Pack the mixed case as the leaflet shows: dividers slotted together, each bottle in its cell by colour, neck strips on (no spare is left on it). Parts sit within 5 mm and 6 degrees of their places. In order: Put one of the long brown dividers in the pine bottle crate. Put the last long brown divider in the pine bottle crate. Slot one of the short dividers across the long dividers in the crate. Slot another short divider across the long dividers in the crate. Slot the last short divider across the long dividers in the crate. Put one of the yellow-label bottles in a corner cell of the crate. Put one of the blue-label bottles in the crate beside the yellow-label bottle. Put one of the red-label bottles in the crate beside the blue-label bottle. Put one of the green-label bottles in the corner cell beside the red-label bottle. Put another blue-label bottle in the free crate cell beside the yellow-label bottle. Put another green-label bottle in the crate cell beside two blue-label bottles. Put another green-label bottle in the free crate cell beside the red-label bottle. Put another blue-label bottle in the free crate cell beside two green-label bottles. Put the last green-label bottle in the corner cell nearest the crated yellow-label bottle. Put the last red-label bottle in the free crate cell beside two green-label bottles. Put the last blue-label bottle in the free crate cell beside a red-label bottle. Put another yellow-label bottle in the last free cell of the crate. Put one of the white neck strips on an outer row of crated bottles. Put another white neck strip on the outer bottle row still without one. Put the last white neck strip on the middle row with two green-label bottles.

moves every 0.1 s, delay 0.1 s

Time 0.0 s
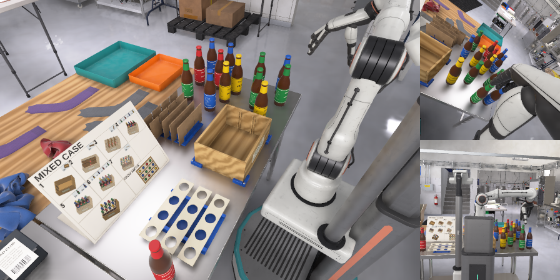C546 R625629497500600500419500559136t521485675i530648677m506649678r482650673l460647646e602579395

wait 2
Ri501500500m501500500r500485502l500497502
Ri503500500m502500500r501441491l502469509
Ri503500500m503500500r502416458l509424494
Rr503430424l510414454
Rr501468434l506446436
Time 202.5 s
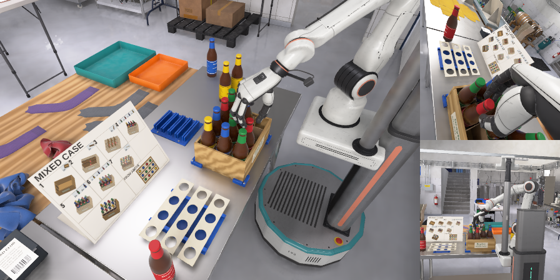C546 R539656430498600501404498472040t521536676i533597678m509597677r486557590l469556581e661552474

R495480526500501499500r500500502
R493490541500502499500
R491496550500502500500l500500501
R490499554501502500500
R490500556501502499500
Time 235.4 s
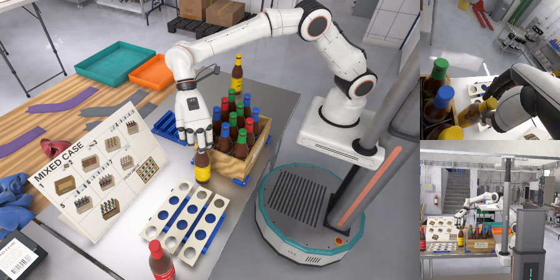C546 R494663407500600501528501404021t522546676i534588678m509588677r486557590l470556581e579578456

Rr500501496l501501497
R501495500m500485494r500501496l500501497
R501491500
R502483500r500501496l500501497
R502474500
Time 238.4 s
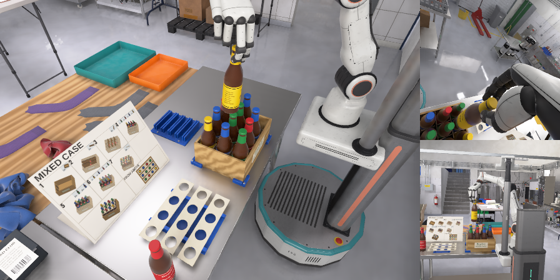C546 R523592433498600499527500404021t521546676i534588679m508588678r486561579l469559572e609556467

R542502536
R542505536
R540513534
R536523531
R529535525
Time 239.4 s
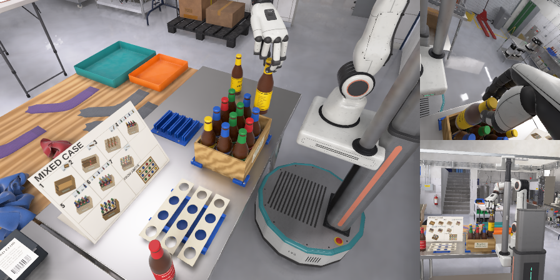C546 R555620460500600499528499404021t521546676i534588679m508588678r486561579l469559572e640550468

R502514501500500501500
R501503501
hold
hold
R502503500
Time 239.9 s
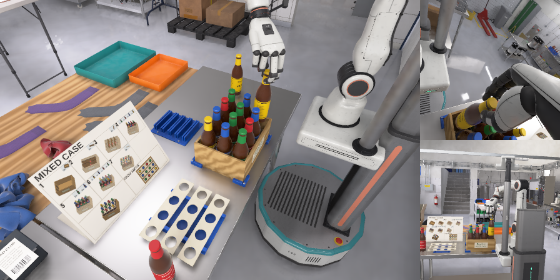C546 R555629460500600499528499404021t521546676i534588679m508588678r486561579l469559572e639550469

R502509500499500500500
R501513500
R500515500
R501520500
R502526501
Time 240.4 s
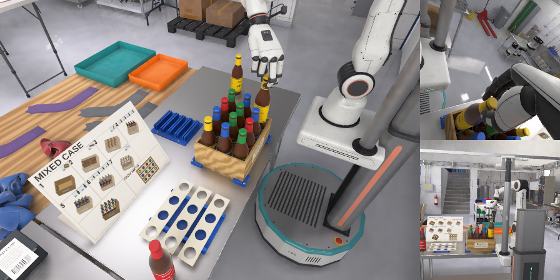C546 R555635459500600498528498404021t521546676i534588679m508588678r486561579l469559572e638550469

R501534501i497480493
R501538500
R501535500
R501527501
R501518501
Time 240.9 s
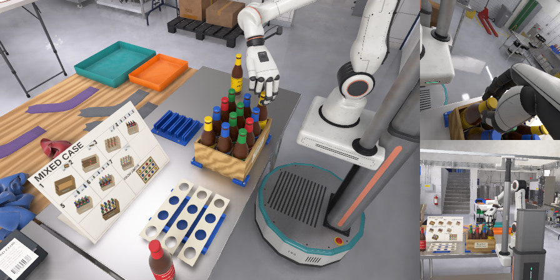C546 R555655459501600499528498404020t521546676i535587679m509588678r486561579l469559572e632550470

R501511501
R502505500
hold
hold
hold
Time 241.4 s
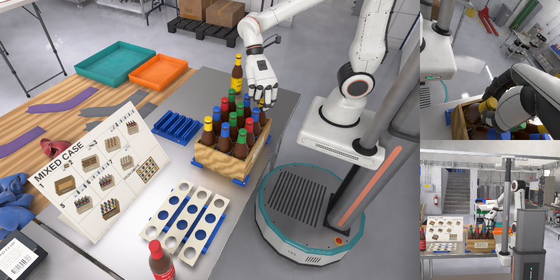C546 R555661459500600498528498404020t521546676i535587679m509588678r486561579l469559572e629551471

R501500501t502516496i498490497m500492497
Rt500501500i500499500m500499500
Rt500499500i500501500m500501500
Rt500499500i500502500m500502500
Rt500499500i500502500m500502500
Rt500498500i500503500m500503500
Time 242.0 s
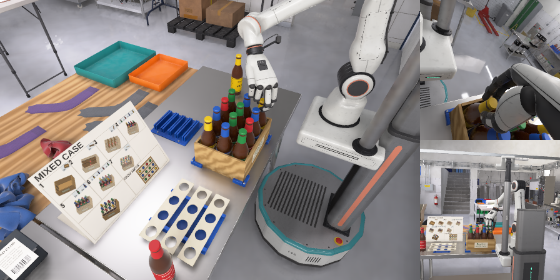C546 R555661459500600498528498404025t520543677i535589679m509590678r486561579l469559572e629551471

Rt501494500i499507500m500506500r500498505l501498504
Ri499505499m500506499l500498504
Rt501497500m500503500r500498510l501497508
Rm500499500r500499507l500499505
R500495500r500500505l500500504
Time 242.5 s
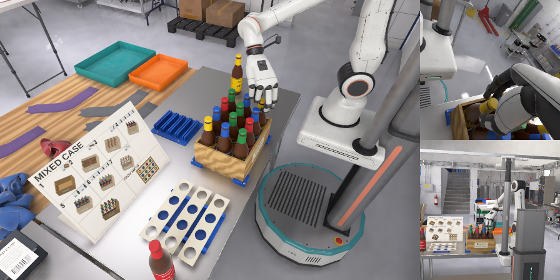C546 R555661459500600498528498404037t521538677i534595678m509596678r486558587l469556579e629551471

R500487500r500500503l501500502
R501477500t500497500i500503500m500503500r500500503l501500502
R501469500l501500502
R501469501r500499502l500500502
R501476501
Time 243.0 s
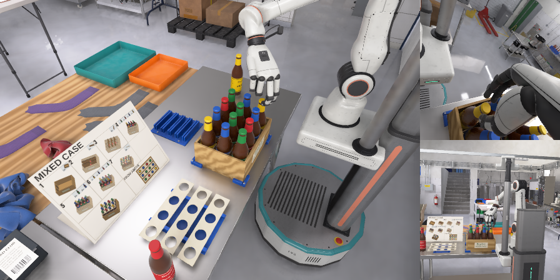C546 R555650459499600498528499404041t521535677i534598678m509597678r486558593l470556583e633550470

R501486501l500499501
R500493500l501499501
hold
hold
R501500501
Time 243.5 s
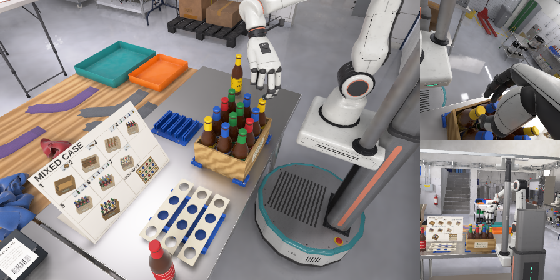C546 R555645459500600498528498404042t521535676i534598678m509598678r486557594l470555585e635550469

hold
hold
R501500501
hold
R500500501
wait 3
Rt500495501i499507502m500495497
Rt500480503i496523504m499476480
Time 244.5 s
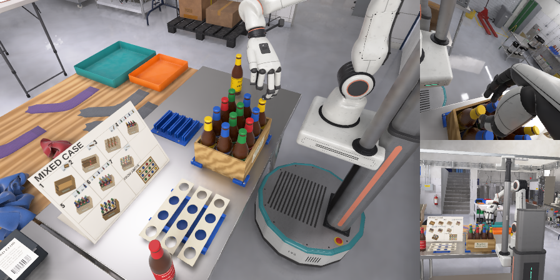C546 R555645460500600498528498404042t521535677i534598678m509598678r486557594l470555585e635550470

Rt500467502i492537501m499466456
Rt500457498i493539497m500471444
Rt501468496i492526495m501491456
Ri494513496m501498478
Rm501498491
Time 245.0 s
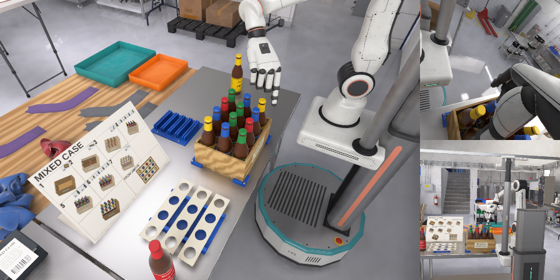C546 R555645460500600498528498404096t521487676i524646677m508562614r486557594l470555585e635550470

Rt500499500m500499493
R501498500t500502501i500497501
R501487497500502500500t500508501i500491502
R501477492500504500500t500512501i500489502
R500477482500509500500t499512501i500490501
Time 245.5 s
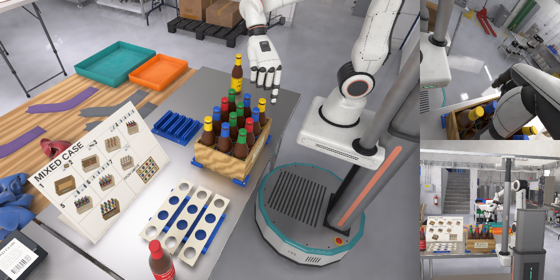C546 R555642459500600498526498403090t522490676i521642678m508561606r486557594l470555585e636550469

R500485472499514500500t499512500i500489500
R499494467499517500500t500512500i500490500
R498501466499518501500t500511500i500490500
R498507466499518501500t500512500i500490500
R497511467499519501500t500511500i500490500
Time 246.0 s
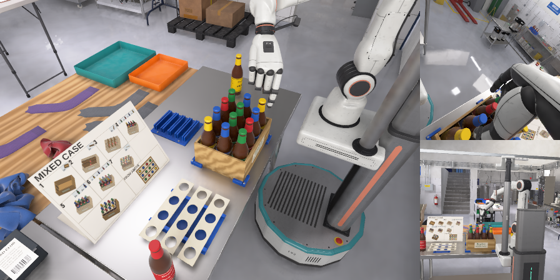C546 R553638442501600499498499400063t521509677i521625678m508562606r486557594l470555585e646550467

R496513467499519502500t500510500i500490500
R495514467498518503500t500499500i500500499
R494516468498518503500t501507499i501492499m501500498r500500498l500500498
R493517469499518502500t500500499i500498500m501500500r500500501l500501500
R492518470499518502500t500504500i500495500r500500501l500500501
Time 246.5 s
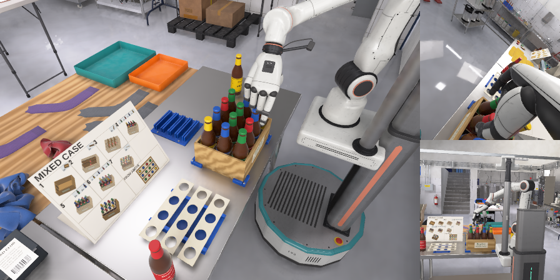C546 R550646424500600500463500407046t522520676i522613678m509562605r486557593l470555584e654550469

R492518470498518503500t500507500i500492500m500501500r500501500l501500500
R491519470498519502500t501519499i502482498m500500496r500500496l500500496
R490520471499519502500t500502500i500498500m499500500r500500499l501500500
R490519473499517502500t499494501i499507501r500500501l500500501
R490516475499515503500m500500503
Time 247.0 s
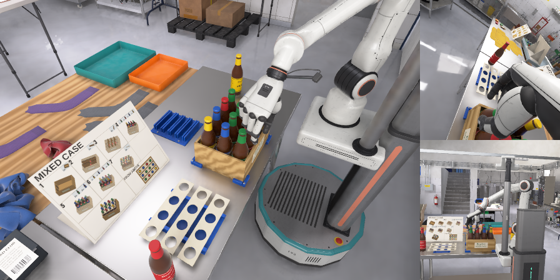C546 R545657408500600500434500425031t522530676i522603677m509562604r486557592l470555583e650550471

R491514478499514503500l500500501
R492512481499512502500t500499500
R492511484499510502500
R492510485499510501500
R493511485500510501500
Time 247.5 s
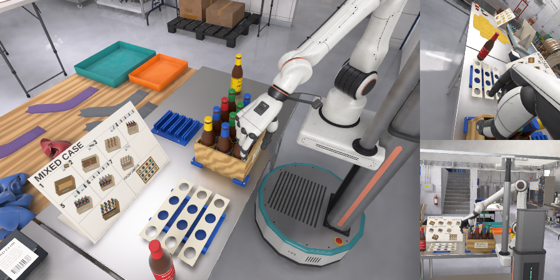C546 R539664397499600499418498443042t521523677i521610678m509562606r486557594l470555584e641550467

R492511485500509501500
R491510485500509501500
R491511485500510501500
R489512483500512501500
R488514483500513501500
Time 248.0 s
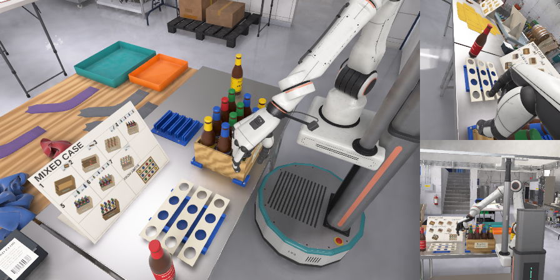C546 R534670388499600500409499460042t521523677i521610678m509562606r486557594l470555584e632550460

R486515481500514502500
R483516478500515502500
R480518475500517501500
R479520475500518501500
R478520476500518501500
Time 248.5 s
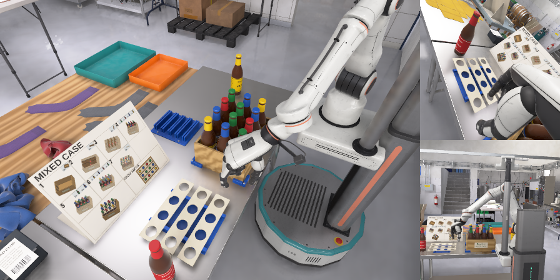C546 R525679375498600500401498488042t521523677i521610678m509562606r486557594l470555584e619556445

R478520476500518501500
R477520477500518501500
R476520477500518501500
R475520478500518501500
R474520478500518501500
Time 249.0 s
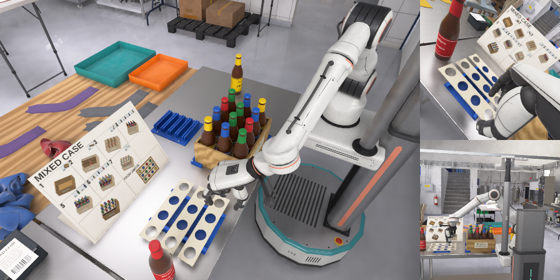C546 R511690361498600501403498523042t521523677i521610678m509562606r486557594l470555584e605570426

R475519480500517501500
R479516483500514501500
R485511488500510501500
R493505495
hold
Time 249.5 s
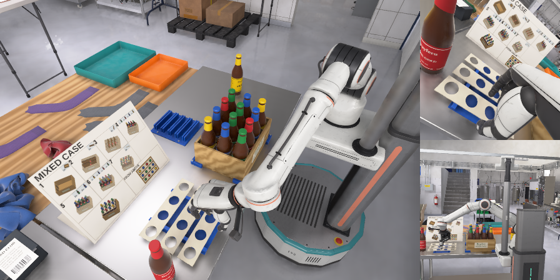C546 R500699352499600502412498548042t521523677i521610678m509562606r486557594l470555584e594591411

hold
hold
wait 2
R500498500
hold
R500499501
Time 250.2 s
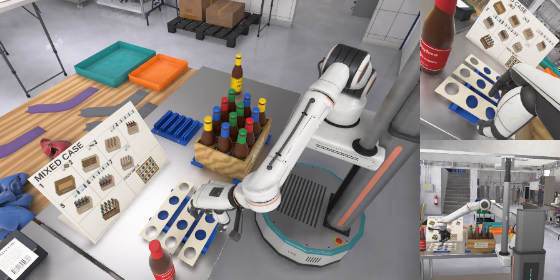C546 R500698352498600502412497547042t521523677i521610678m509562606r486557594l470555584e593591411

hold
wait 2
R500501501
R500508501500501501500
R500516502
R500517501
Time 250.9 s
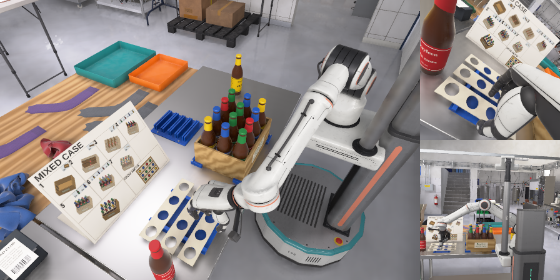C546 R499700352497600502412497548042t521523677i521610678m509562606r486557594l470555584e593592410

R501513501
R504506499
R507501498
hold
hold
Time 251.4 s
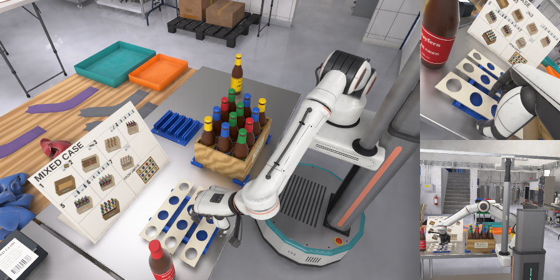C546 R500706352497600502412497548042t521523677i521610678m509562606r486557594l470555584e593595409

R498499501
R497499502
R498502503
R500505502
hold
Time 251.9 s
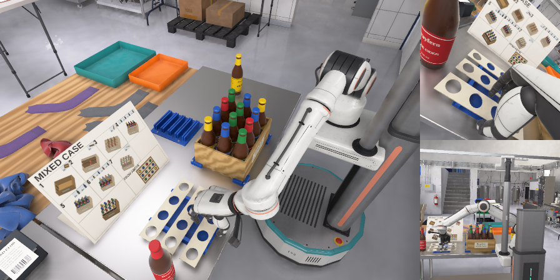C546 R500706352497600502412497548042t521523677i521610678m509562606r486557594l470555584e592595409

hold
hold
Rt500507500i500494500
hold
Ri500494500
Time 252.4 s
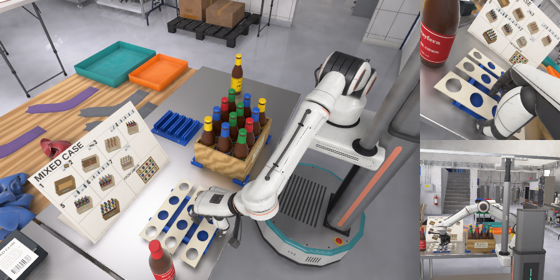C546 R500708352497600502412497548038t521526677i521607679m509562606r486557594l470555584e592595408

Rt500505500i500493500
Rt500504499i500495499m500500499
Rt501509498i501490498m500500496r500500497l500501497
Rt502515497i502485497m500499495r500500496l501500496
Rt502516497i502485497m500500495r500500496l501501496
Rt501516497i502484497m500500495r500500496l501501496
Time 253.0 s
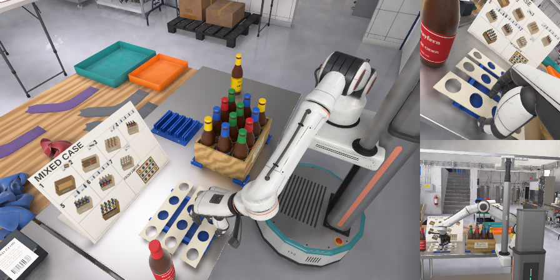C546 R500708352497600502412497548032t522529677i522603678m509561601r486557590l470556581e592595408

Rm500500495r500500496
Rm500500496r500501496l500501497
Rm500500496r500501496l500501497
Rm500500496r499501496l500501497
R500496501m500500496r499501496l500501497
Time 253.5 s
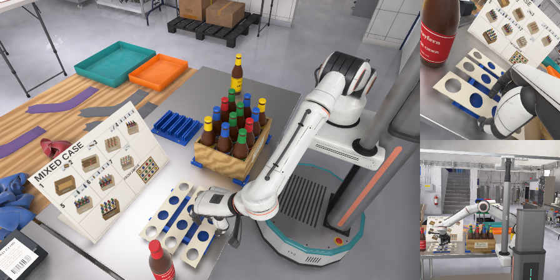C546 R500708352497600502412497548032t522530676i522603678m509562594r486558584l470558576e592595408

R500490501
R501478501m500502498r500501497l500501498
R501464501
R501458500m500502498r500502498
R501463500
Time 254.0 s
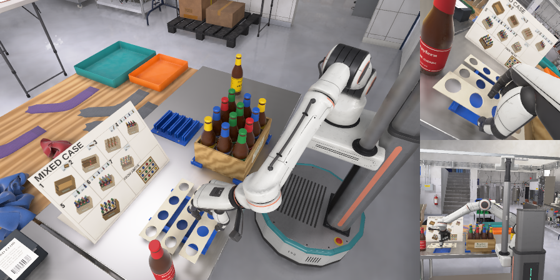C546 R500696352497600501412496548033t522530676i522603678m509563590r486559580l469559573e594591411

R501476501
R500489501
hold
hold
hold
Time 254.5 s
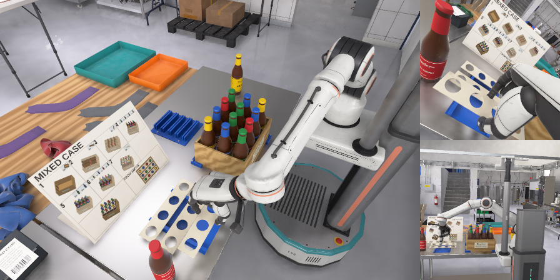C546 R500688352497600502412497548033t522530676i522603678m509564589r486560579l469559573e595587413

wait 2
R501499501
hold
R501499501
hold
R501499501
R501497501
R501486502
R501472503
R501458507
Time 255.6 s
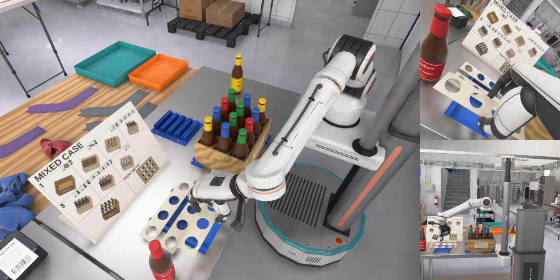C546 R500684352497600502412496548033t522530676i522603678m509564589r486560579l469559573e596586413

R502451511
R503450517
R503453523
R504459531
R505464538
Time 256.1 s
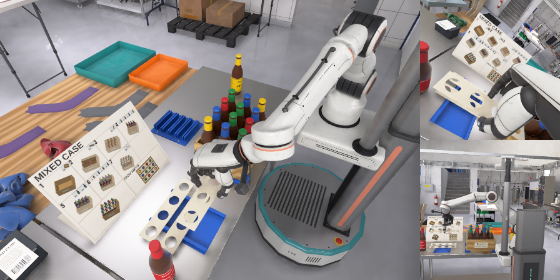C546 R501659361496600501412496548033t522530676i522603678m509564589r486560579l469559573e602574422

R505470544
R506476548
R507483550
R507489550
R507493552
